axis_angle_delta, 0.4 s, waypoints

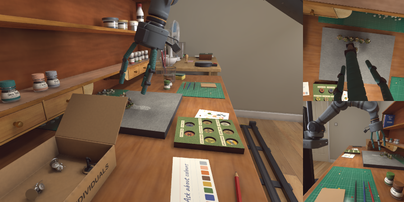R 717 -94 101, 32 9 -94, 74 -65 19, 90. Base. Camera 489 464 245, 28 -90 -32, -96 -29 -2

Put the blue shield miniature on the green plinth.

position: 1.1 -1.1 -0.1; rotation: 0.24 -0.03 0.97 14.7; gripper: 3.6
base: 0.0 0.0 0.0
